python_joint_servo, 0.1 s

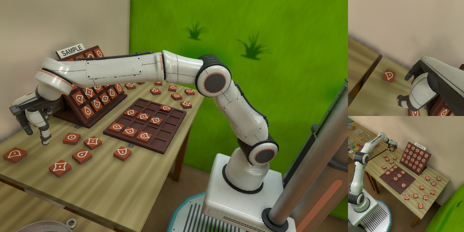R joints -26 37 63 -45 60 33, 790 278 76, 1 -2 -100, 98 -19 2, 36, tips 21 27 177, 21 107 178, 8 62 105, -14 57 93, -30 55 84. Torso joints 327. Base. Camera 229 711 602, 19 -82 -55, -94 -31 14
arm.servo_j([-0.453, 0.653, 1.104, -0.789, 1.053, 0.570])
arm.gripper.move(0.036)
arm.move_thumb(0.021, 0.027, 0.177)
arm.move_index(0.021, 0.107, 0.178)
arm.move_middle(0.008, 0.062, 0.105)
arm.move_ring(-0.014, 0.057, 0.093)
arm.move_little(-0.030, 0.055, 0.084)
torso.move(0.327)
base.move(0.000, 0.000, 0.000)

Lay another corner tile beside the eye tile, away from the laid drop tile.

arm.servo_j([-0.448, 0.771, 0.940, -0.665, 1.009, 0.395])
arm.move_thumb(0.021, 0.028, 0.177)
arm.move_index(0.021, 0.106, 0.178)
arm.move_middle(0.008, 0.062, 0.106)
arm.move_ring(-0.014, 0.058, 0.093)
arm.move_little(-0.031, 0.056, 0.084)
